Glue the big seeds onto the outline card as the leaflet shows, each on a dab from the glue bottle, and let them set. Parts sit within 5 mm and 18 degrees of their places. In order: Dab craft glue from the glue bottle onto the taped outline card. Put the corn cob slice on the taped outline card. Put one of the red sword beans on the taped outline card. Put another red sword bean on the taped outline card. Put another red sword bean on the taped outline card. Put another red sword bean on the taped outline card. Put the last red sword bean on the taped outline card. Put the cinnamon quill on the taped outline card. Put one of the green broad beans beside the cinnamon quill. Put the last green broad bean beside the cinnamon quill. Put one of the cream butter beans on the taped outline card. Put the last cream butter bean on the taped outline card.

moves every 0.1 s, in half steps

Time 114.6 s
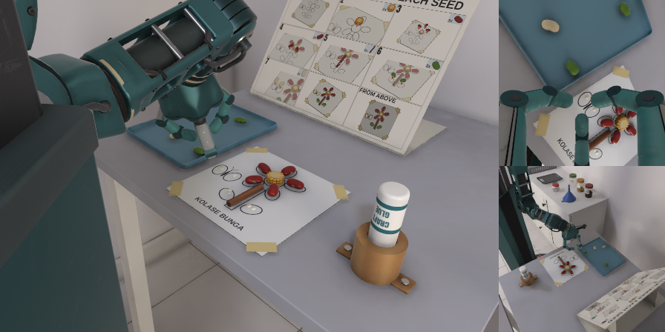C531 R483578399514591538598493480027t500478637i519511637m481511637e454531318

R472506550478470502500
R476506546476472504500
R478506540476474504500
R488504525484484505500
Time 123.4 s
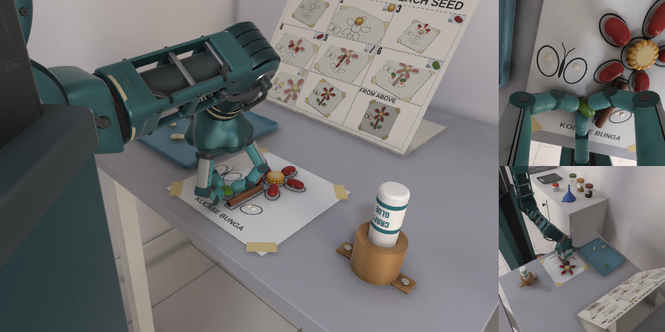C531 R493592380507600501560497420017t500487635i516509636m484509635e453531319

Rt500497500i502501500m499501500
Rt500497500i502501500m498501500
Rt500497500i502501500m497502500
Ri502501500m498501500
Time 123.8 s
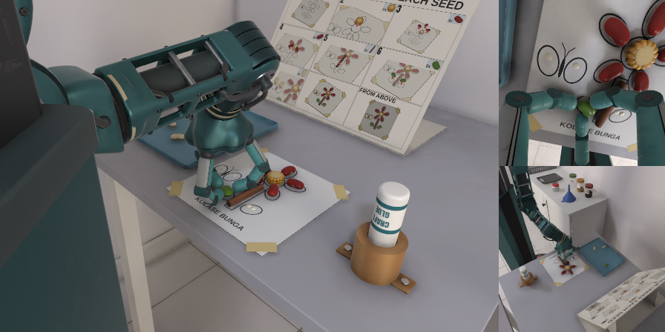C531 R493592380507600501560497420023t500483635i518510636m482510635e453531319

Rm500500499
Rm502499500
Ri501501500
hold
R500498500
hold
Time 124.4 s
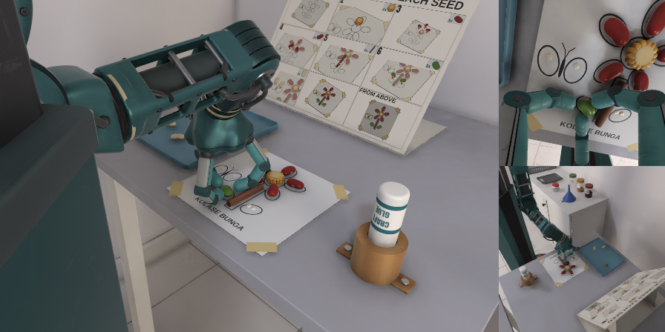C531 R493592380507600501560497420024t500482635i520511636m483510635e453531319

R500494500t500498500
R500478500502500500500t500497501i499499501m499501501
R500460504504500498500t500497501
R500444518512502495500
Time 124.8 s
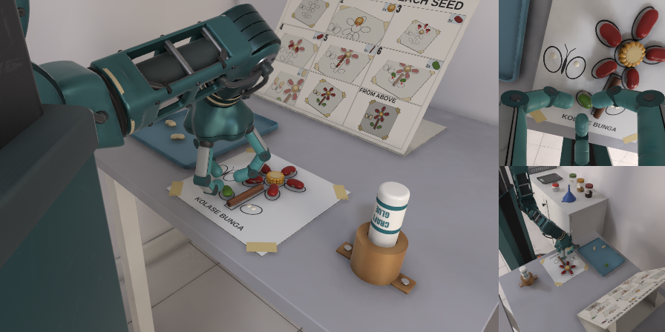C531 R493586381508600503560498420026t500479636i519511636m482510636e453530318

R501438536523502492500
R502454548531502491500
R503476554535502489500
R505492563537502489500
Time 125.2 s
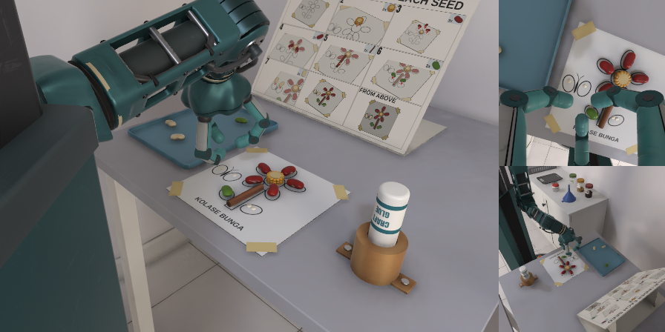C531 R494577392515596525559512420026t500479636i519511636m482510636e450530316

R505498575537504491500
R506502591533504495500
R507502603526506498500
R508502611512506505500
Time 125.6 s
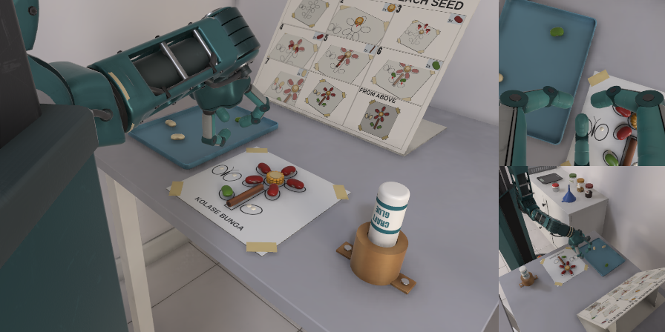C531 R495577409519588543557526422026t500479636i519511636m482511636e454531318

R510504613499506510500
R510506615487504513500
R508508611477504516500
R506506593475504514500
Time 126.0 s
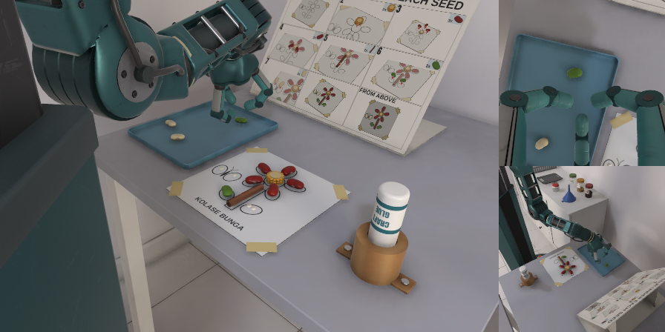C531 R496579433512593535551524418026t500479636i519511636m482511636e467529340

R504504567479504512500
R503502534487502507500
R501498510
hold
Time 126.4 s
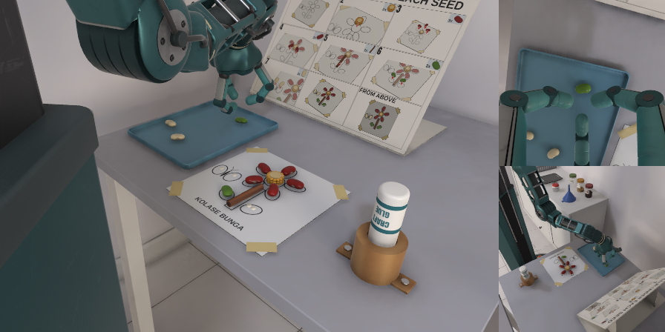C531 R497580442508597524549518415026t500479636i519511636m482511636e472524353

hold
R503516508486498505500t500499500i501501500m499501500
R509534515471494508500
R510544519467492509500t500499500
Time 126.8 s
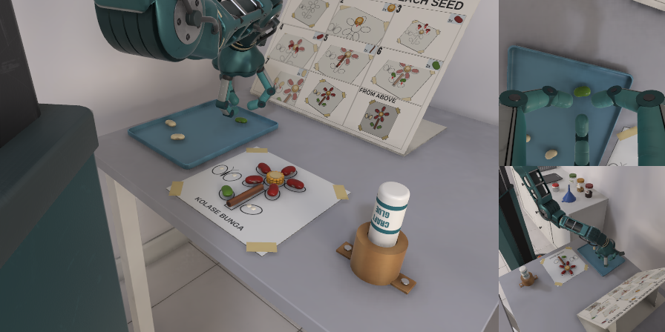C531 R498584443504599512551508414028t500478636i520511637m481511636e475521360

R509548515471492510500
R505538508483496507500
R500526500492498501500
R498514496498500500500
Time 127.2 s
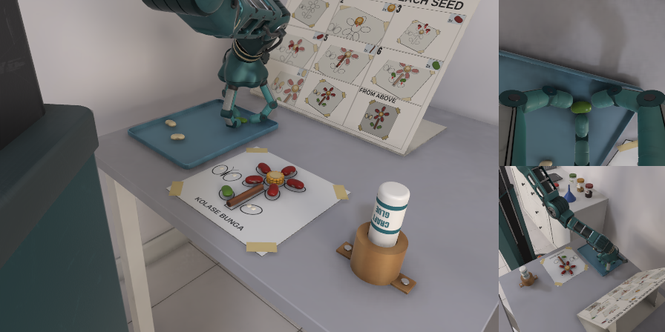C531 R499591445500600500553500415028t500478636i520511636m481511636e481512373

hold
hold
hold
R500502500t500503500i498499500m502499500
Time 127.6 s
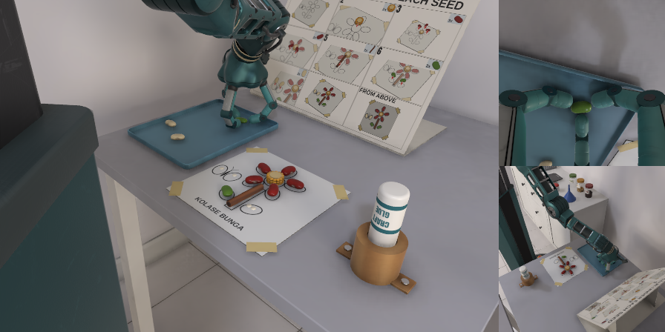C531 R498592444500600500553500415028t500478636i520511636m481511636e481512373

Rt500505500i496498500m504498500
hold
Rt500504501i496498501m504498501
Rt500503501i496498501m504498501
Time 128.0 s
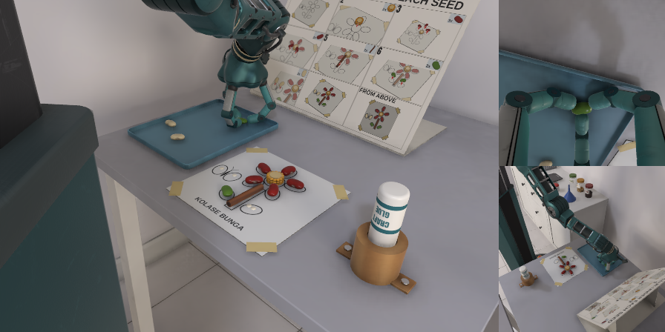C531 R498591444500600500553500415019t500483637i516509637m484509637e481512373

Rt500499499i499499499m501499499
R500504500t500501498i497498497m503498497
Rt500503496i495497495m505497495
R500498500t500503498i495497497m505497497
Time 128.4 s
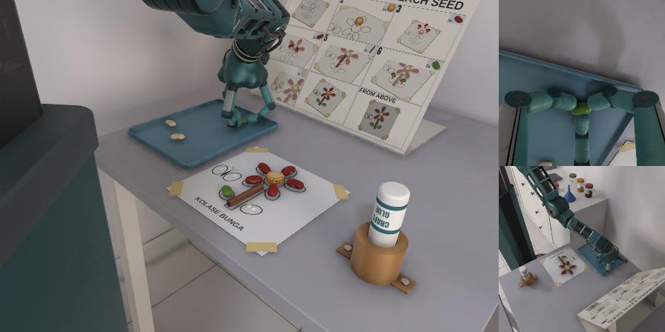C531 R498592444500600500553500415018t500483635i515509635m485509635e481512373

R500482500502498500500
R500464496504496498500
R501450488510488495500
R500446480519478490500
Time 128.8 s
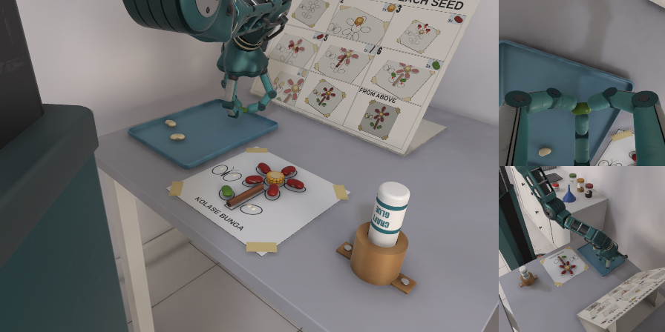C531 R499585444501600504556503418018t500483635i515509635m485509635e480516368

R498456474523474488500
R498472474523472486500
R500486476523472484500
R500494476523472484500
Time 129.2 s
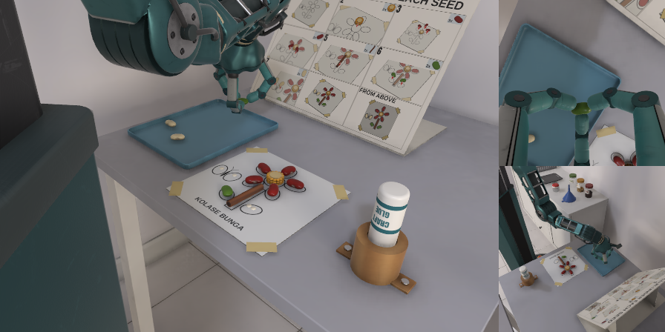C531 R499578438510596525574510434017t500483635i515509635m485509635e475523355

R500500474521474484500
R500500474522474482500
R500500474520472480500
R498500472516472477500
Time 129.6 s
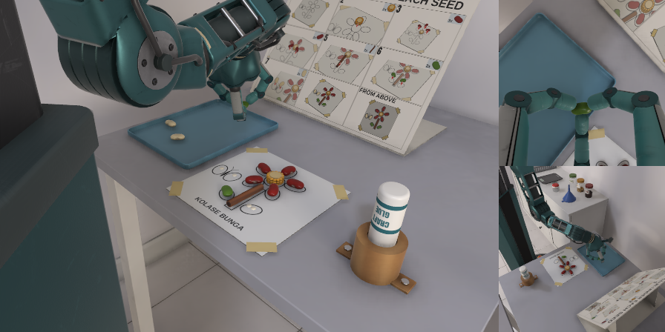C531 R499578433516589542587507451017t500483635i515509635m485509635e471527345

R500502472512472477500
R501502470510470477500m504497497
R501502470506470476500m504497497
R501502470502470476500m504497497
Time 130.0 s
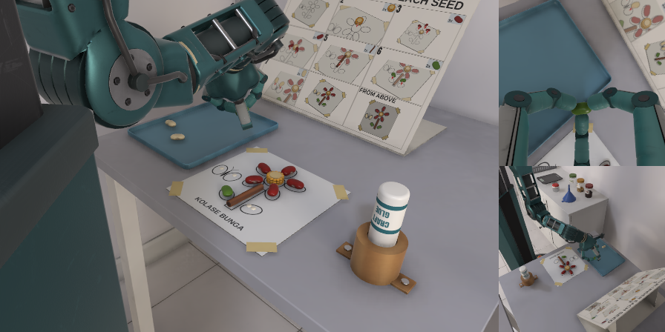C531 R499578427521583552596494471017t500483635i515509635m485509635e467529338

R501500470500470476500m504497497
R501500470498470476500m504497497
R501502468496470476500m504497497
R501500468492470475500m504497497
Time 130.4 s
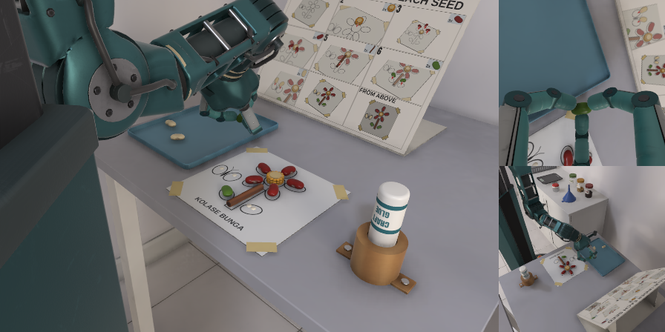C531 R499578421523580556597478491017t500483635i515509635m485508635e465530334

R501500468490470475500i496497497m504497497
R501500470488470477500m504497497
R501500470488472477500m504497497
R501500470488472477500m504497498
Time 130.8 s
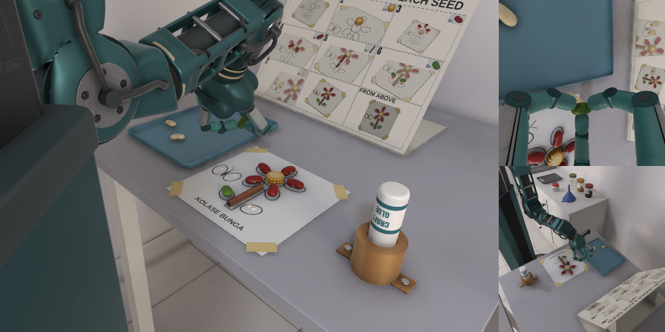C531 R500578414525580555590460517017t500483635i515509635m485508635e463530331

R501502468488470477500i496497498m504497498
R501500468486470479500i496497498m504496498
R501500470486472479500i496497498m504496497
R503500470486472477500i496497497m504496497
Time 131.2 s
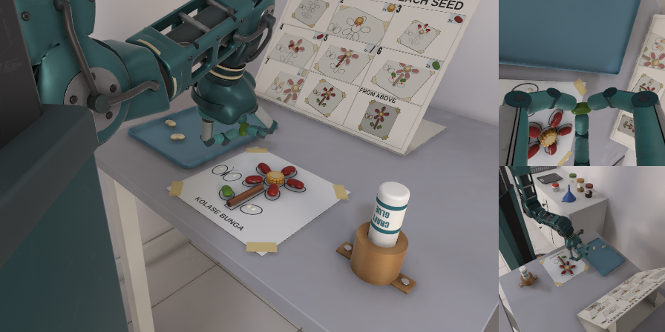C531 R500578407526580553576449540017t500483635i515509636m485509636e462531329

R501500470488470477500i496497497m504496497
R501500470488470479500i496497497m504496497
R501500470486470479500i496497497m504496497
R501500468486472479500i496497497m504496497
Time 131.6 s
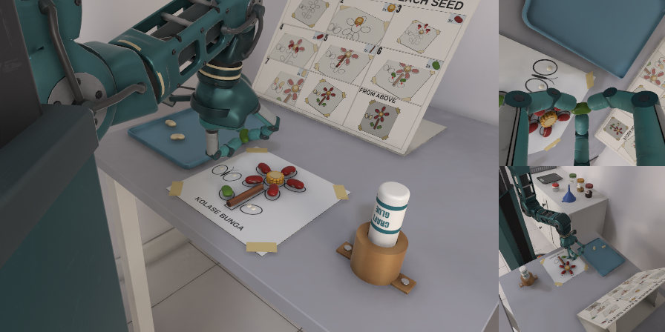C531 R500578400528581552556443560017t500483635i515509635m485508635e460531326

R501500470486472477500i496497498m504496497
R501500470486470477500t500502499i497497498m504496497
R501500470486470479500i497497498m504496497
R501500470484470480500i496497497m504496497
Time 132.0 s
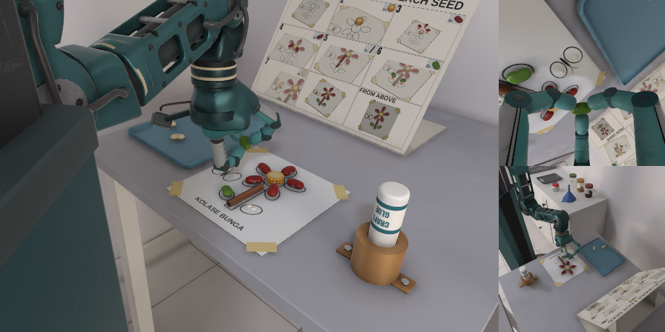C531 R500578394529581550534442574017t500483635i515509635m485508635e457531322

R501500470484470480500i496497497m504496497
R501502470484472480500i496497497m504496497
R501502470481472482500i497497498m504496497
R501500470479470484500i497497498m504496497
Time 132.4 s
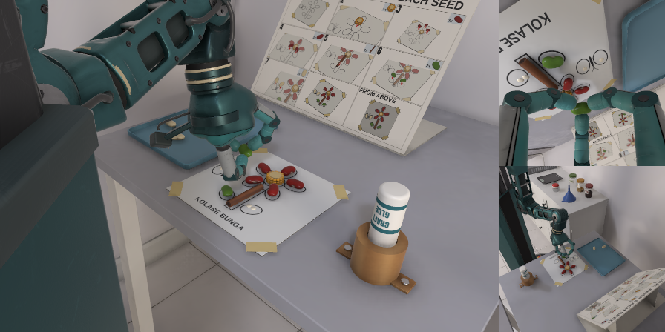C531 R501578387530584546506451587017t500483635i515509635m485508635e455531318

R501502470479470486500i497497498m504496497
R503502470479470488500i497497498m504496497
R502502472479470490500i497496498m504496497
R502502472479468490500i497496498m504496497
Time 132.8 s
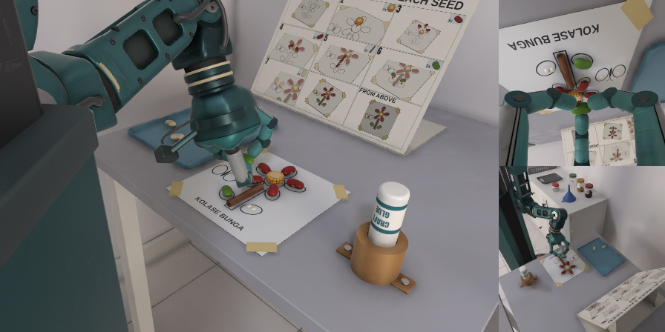C531 R501578381528587540485463592017t500483635i515509635m485508635e454530315

R500502472477468492500i497496497m504496497
R500502472476470494500i497496497m504496497
R502504472478470496500i497496497m504496497
R502504472478468498500i497496498m504496497
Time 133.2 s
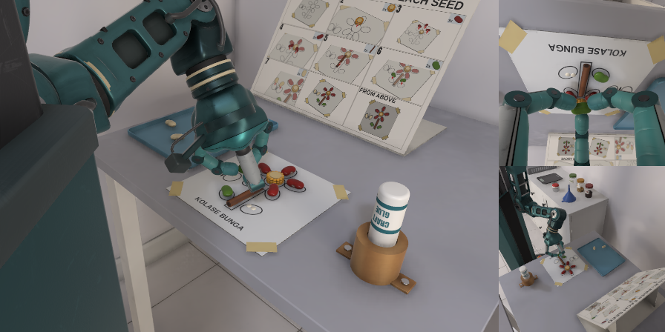C531 R501579375523592531462479590017t500483635i515509635m485508635e453530313

R502504474476468498500i497496498m504496497
R502504474476468498500i497496498m504496497
R500504474478468500500i497496498m504496497
R500504474480470502500i497496498m504496497
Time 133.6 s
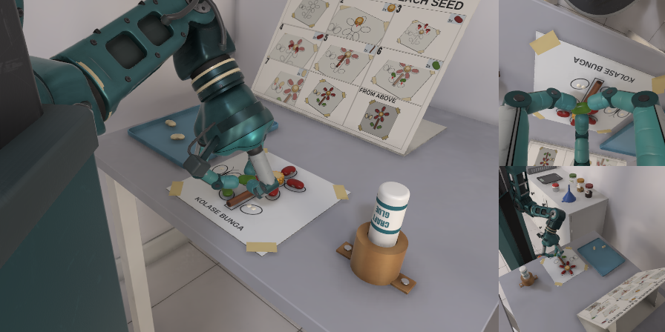C531 R501580368517597519439495579018t500483635i515509635m485508635e453530312

R501502484488482501500i497496498m504495497
Ri497496497m504495497
R500500500498500500500i497496497m504495497
Ri497496497m504496497
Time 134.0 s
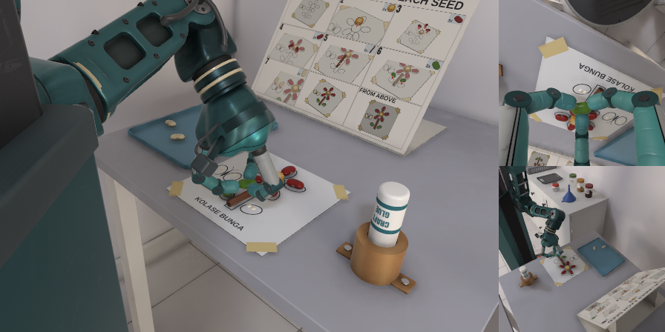C531 R501580367515598515435499576017t500483635i515509635m485508635e452530312

R500500502500500500500i497496498m504495497
R502502502500500502500i497496498m504495497
R505520507493498511500i497496498m504495497
R511538511486494519500i497496498m503495497
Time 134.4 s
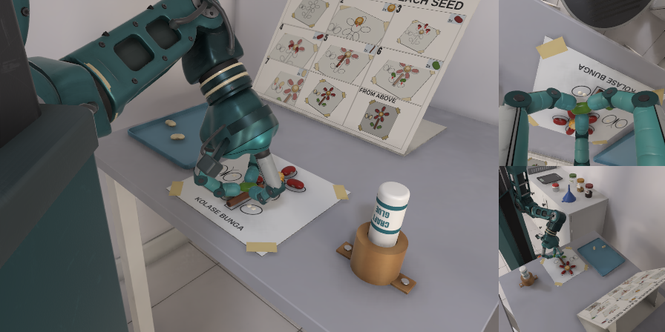C531 R502583368510599512434497575017t500483635i515509635m485508635e453530314

R511544511488494517500i497496498m503495497
R507540507493496511500i497496498m503495497
R502530502495498506500i497496498m503495497
R500520500i497496497m503495497
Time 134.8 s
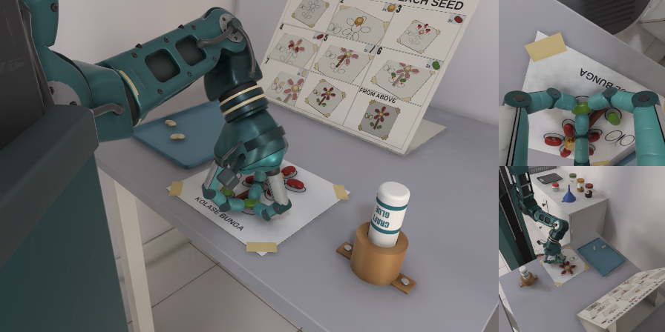C531 R503591369502600507432497573018t500483635i515509636m485508635e456531321

R498510500500500500500i497496497m503495497
Ri497496497m503495497
Ri497496498m503495497
Ri497496498m503495497
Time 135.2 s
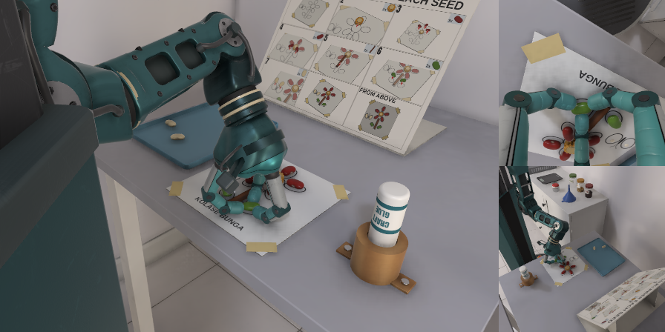C531 R503592369502600507432496573017t500483635i515509635m486508635e456531321

R500500500i498497498m502497498
Rt500501499i499499499m501499499
Rt500499500i501500500m499500500
Rt500498500
